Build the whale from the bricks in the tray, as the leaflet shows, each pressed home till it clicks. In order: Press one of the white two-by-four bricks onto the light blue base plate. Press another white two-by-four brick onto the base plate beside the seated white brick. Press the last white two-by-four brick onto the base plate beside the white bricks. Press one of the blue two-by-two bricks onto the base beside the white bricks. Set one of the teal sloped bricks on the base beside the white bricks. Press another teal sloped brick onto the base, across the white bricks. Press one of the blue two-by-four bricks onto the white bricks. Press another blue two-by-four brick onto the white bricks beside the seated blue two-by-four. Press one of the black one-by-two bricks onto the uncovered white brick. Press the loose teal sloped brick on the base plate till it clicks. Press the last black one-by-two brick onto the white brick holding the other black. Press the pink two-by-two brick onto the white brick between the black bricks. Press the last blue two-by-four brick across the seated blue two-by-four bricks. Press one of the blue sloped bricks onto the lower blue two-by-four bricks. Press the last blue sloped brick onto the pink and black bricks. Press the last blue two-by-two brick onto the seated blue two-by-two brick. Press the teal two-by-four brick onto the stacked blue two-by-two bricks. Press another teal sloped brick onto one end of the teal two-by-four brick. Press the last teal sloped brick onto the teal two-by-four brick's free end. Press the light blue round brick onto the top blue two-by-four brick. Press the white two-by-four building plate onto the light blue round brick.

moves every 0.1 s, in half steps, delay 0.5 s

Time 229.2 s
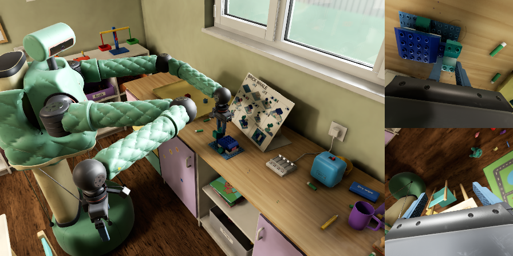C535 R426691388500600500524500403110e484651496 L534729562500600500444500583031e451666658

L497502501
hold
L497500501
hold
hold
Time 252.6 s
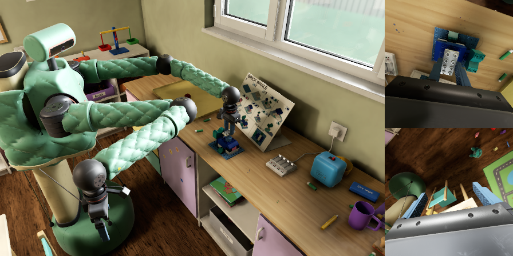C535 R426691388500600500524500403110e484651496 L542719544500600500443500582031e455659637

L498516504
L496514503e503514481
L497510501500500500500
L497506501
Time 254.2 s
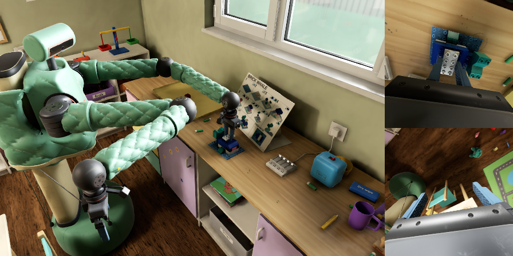C535 R425691388500600500524500403110e484651496 L543726544500600500443500582031e455663636

L497500501500500500521
hold
hold
hold
hold
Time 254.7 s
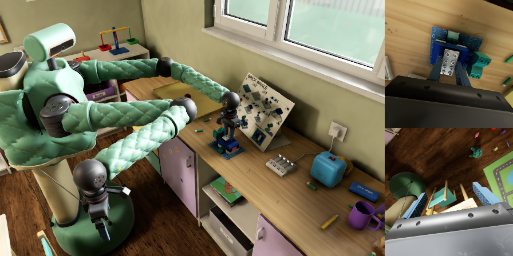C535 R426691388500600500524500403110e484651496 L543726544500600500443500582031e455663636

hold
L496494503
L496482503
L497468501
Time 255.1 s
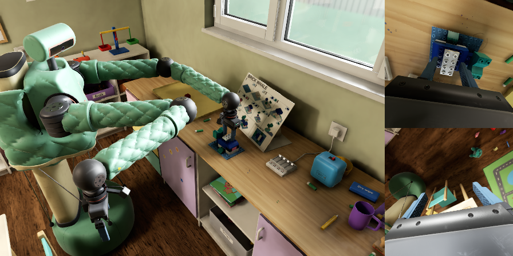C535 R426691388500600500524500403110e484651496 L543727544500600500443500582052e455663636

L494450499
L487434494
L478416487e499462484
L465408480
L458410477
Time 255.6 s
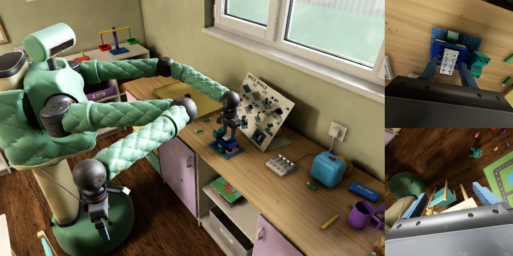C535 R426691388500600500524500403110e484651496 L543724544500600500443500582052e455662636

L455422473
L461440476
L472462484
L485480495e501492485
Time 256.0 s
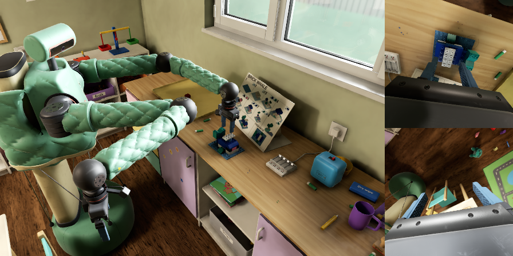C535 R426691388500600500524500403110e484652496 L538707541501600500443500582052e455653637

L494492499499500502500e501500485
hold
hold
hold
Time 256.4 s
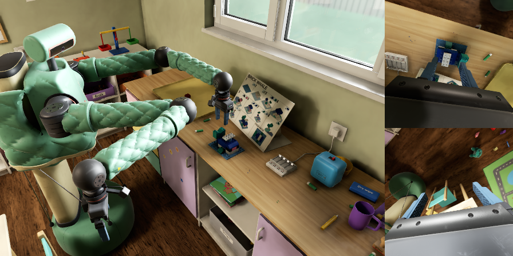C535 R426691388500600500524500403110e484652496 L531695536501600500443500582052e454647637

hold
hold
hold
hold
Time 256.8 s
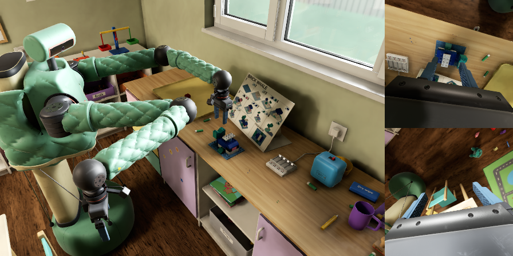C535 R426691388500600500524500403110e484651496 L530694535500600500443500582052e454646637

hold
hold
hold
hold
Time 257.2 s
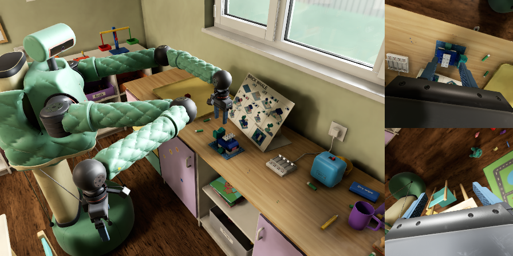C535 R426691388500600500524500403110e484651496 L530694535500600500443500582052e454646637

hold
hold
hold
hold
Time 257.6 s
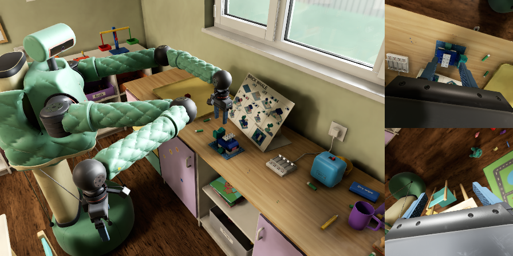C535 R426691388500600500524500403110e484651496 L530694535500600500443500582052e454646637

done
